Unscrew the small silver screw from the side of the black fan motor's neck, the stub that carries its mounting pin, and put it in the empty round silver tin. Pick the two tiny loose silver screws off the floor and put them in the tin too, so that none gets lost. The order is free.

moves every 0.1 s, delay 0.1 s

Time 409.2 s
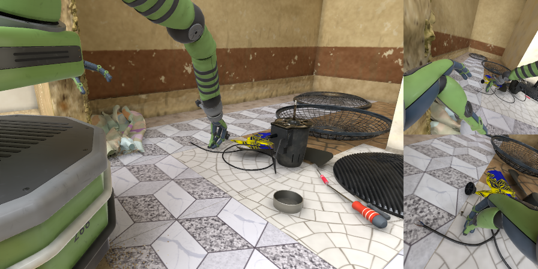C519 R516608530472596506575518564000t520537646i523551644m505546642e494486441 L407535501575564484461524411118t515527641i523390644m506390644e315423483

R500495500
R500494500t500501500
R499494500
hold
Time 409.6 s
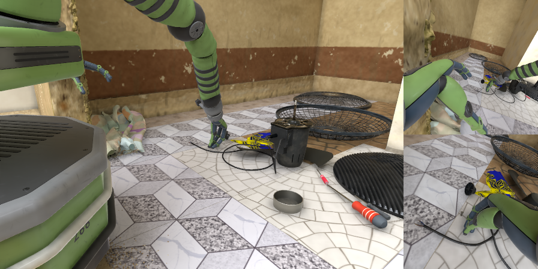C519 R516607530472596506575518564000t520538646i523551644m505547642e495485441 L408535501575564484461524411118t515527641i523390644m506390644e315423483

hold
hold
hold
R500497500
R499496499500501499500
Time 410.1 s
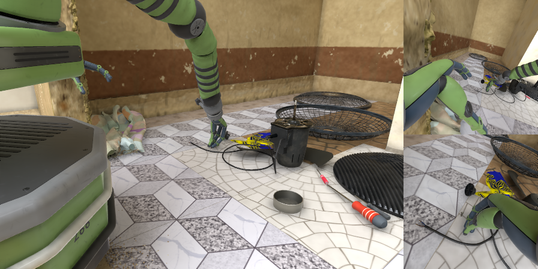C519 R516606530472596506575518564000t520538646i523551644m505547642e495484441 L407535501575564484461524411118t515527641i523390644m506390644e315423483

R498494500500503497500
R498491499500505494500
R499491499500507491500
R501491498501509489500e475478524
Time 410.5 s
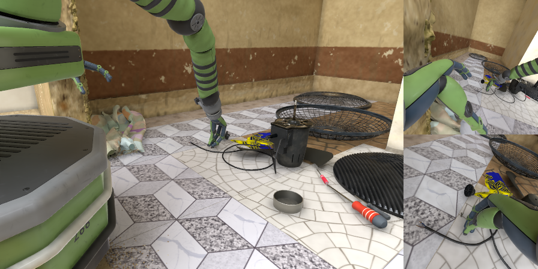C519 R515606530473596507576517562000t520538646i523551644m505547642e494481444 L407535501575564484461524411118t515527641i523390644m506390644e315423483

R501492499501511487500e474484520
R501493499502514485500
R500493500502515483500
R500493500502515483500
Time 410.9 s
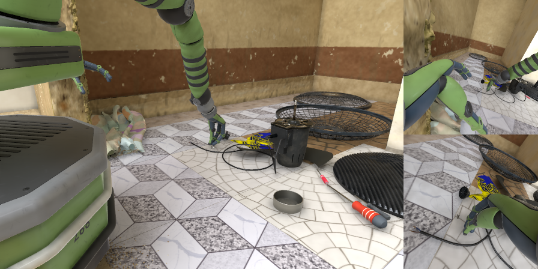C519 R516604530487599509584506554000t520538646i523551644m505547642e486474450 L408535501575564484461524411118t515527641i523390644m506390644e315423483

R499493500502514484500
R499495500501511487500
R499496500501508491500
hold
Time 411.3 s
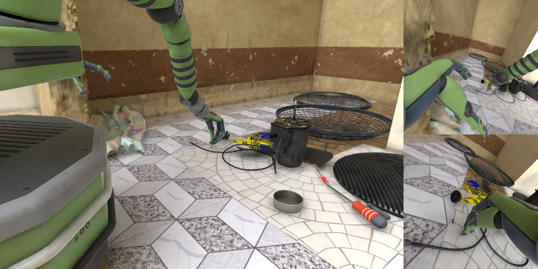C519 R517602530505599512591491540000t520538646i523551644m505547642e478474454 L408535501575564484461524411118t515527641i523390644m506390644e315423483

hold
R499499500500501499500
hold
hold
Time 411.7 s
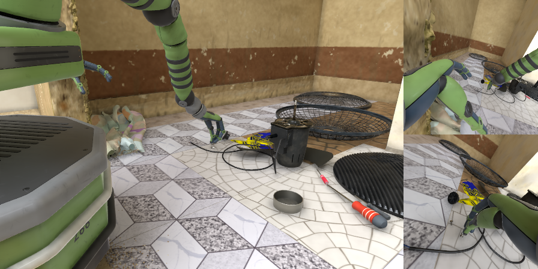C519 R517601530510599512592486537000t520538646i523551644m505547642e476475455 L407535501575564484461524411118t515527641i523390644m506390644e315423483

hold
hold
hold
R501499500
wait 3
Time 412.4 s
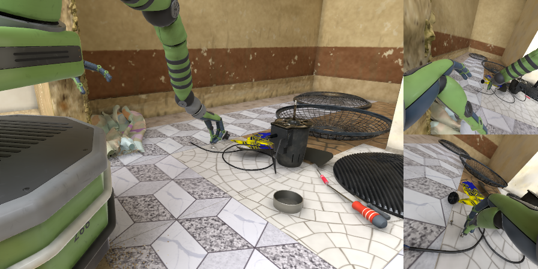C519 R517602531510599512592486536000t520538646i523551644m505547642e476476455 L407535501575564484461524411118t515527641i523390644m506390644e315423483

Ri500506499m501506501
Ri498509499m500509499
Ri499509499m500509499
Ri500511500m500510499
Ri501512501m500512501
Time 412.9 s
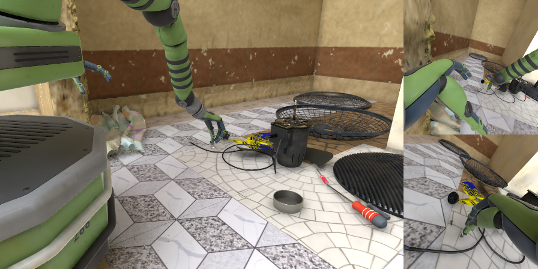C519 R518602531510599512592486536004t520538646i522559643m506555642e476476455 L407535501575564484461524411118t515527641i523390644m506390644e315423483

Ri501510501m500513502
Rm500514502
Rm500514501
hold
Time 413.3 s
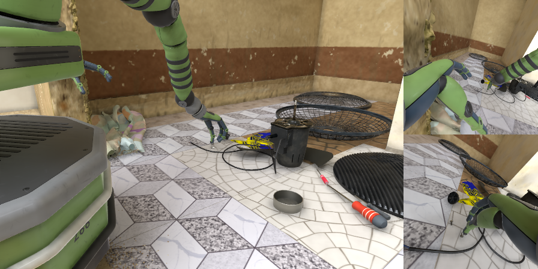C519 R518602531510599512592486536017t520538646i523571644m506570643e476476455 L407535501575564484461524411118t515527641i523390644m506390644e315423483

hold
hold
hold
R498500499500499500500
R497503498500498500500
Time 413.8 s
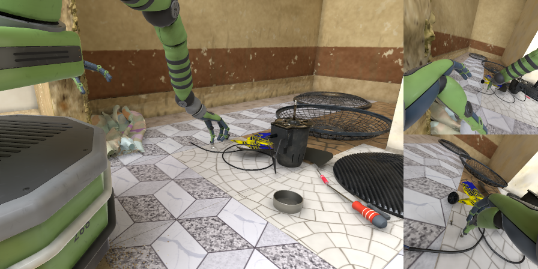C519 R518602531510599512592486536022t520539646i523571644m506579644e476476455 L407535501575564484461524411118t515527641i523390644m506390644e315423483

R497505498
R498507499
R499506499
R500505500
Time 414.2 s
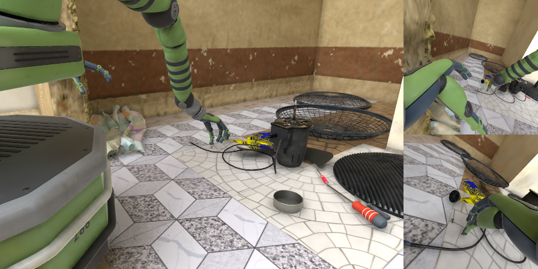C519 R517603530510599512591486538022t520539646i523571644m506579644e476477454 L407535501575564484461524411118t515527641i523390644m506390644e315423483

R500504499
hold
R500501500
R500500500
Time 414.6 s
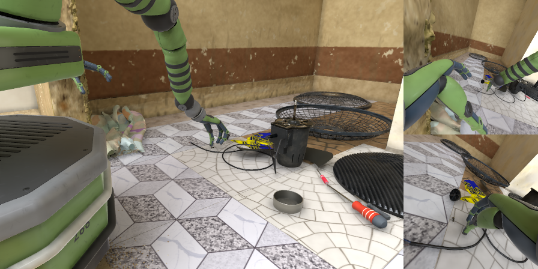C519 R517605530510599512591486538022t520539646i523571644m506579644e476479454 L407535501575564484461524411118t515527641i523390644m506390644e315423483

hold
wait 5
R499499500
R499500500
hold
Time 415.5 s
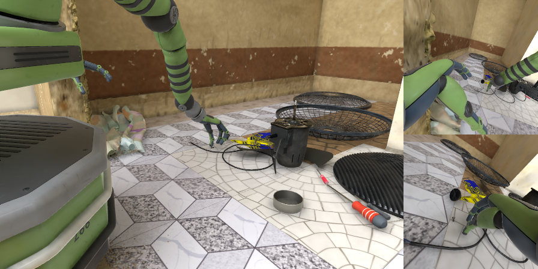C519 R517605530510599512591486538022t520539646i523571644m506579644e475479454 L407535501575564484461524411118t515527641i523390644m506390644e315423483

hold
R500499499
R499499499
hold
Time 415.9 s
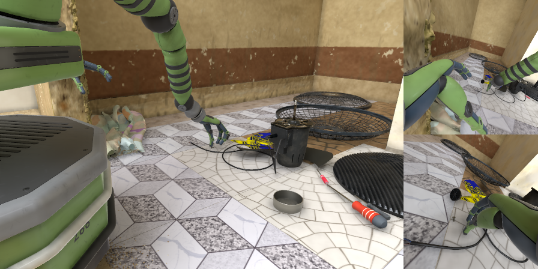C519 R517605530510599512591486538022t520539646i523571644m506579644e475480454 L407535501575564484461524411118t515527641i523390644m506390644e315423483

Rt500501500
Rt500503500
Rt500504501
Rt500504500
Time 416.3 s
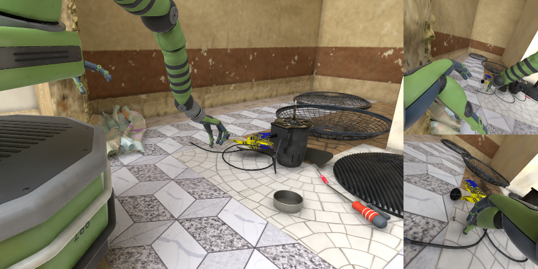C519 R516605530510599512591486538020t520540646i523571644m506579644e475480454 L407535501575564484461524411118t515527641i523390644m506390644e315423483

Rt500503500
Rt500502499
Rt500496500
Rt500494500
hold
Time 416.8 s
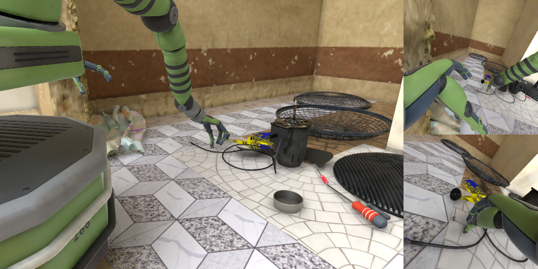C519 R516605530510599512591486538017t520543646i523571644m506579644e475480454 L407535501575564484461524411118t515527641i523390644m506390644e315423483

hold
hold
Rt499500500
Rt499502500
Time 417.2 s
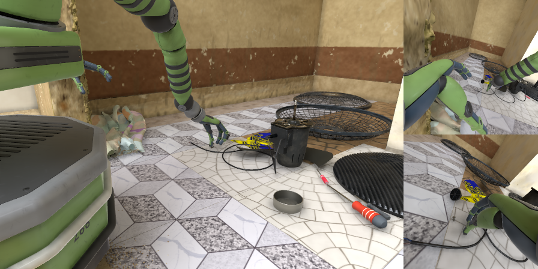C519 R516605530510599512591486538022t520538646i523571644m506579644e475479454 L407535501575564484461524411118t515527641i523390644m506390644e315423483

R499499499t500503500
Rt500504500
R498499499t501500500
R498499499t501500500
